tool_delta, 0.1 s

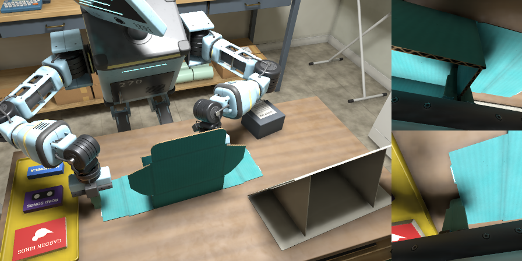R -293 801 528, 1 99 -11, 95 3 32, 0. L 67 797 657, 13 92 -36, 94 0 33, 2. Base. Camera 815, 0 68 73, 100 -1 0

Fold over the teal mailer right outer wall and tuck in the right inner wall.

R499506489494500500500 L502500506500500500498 B500500500
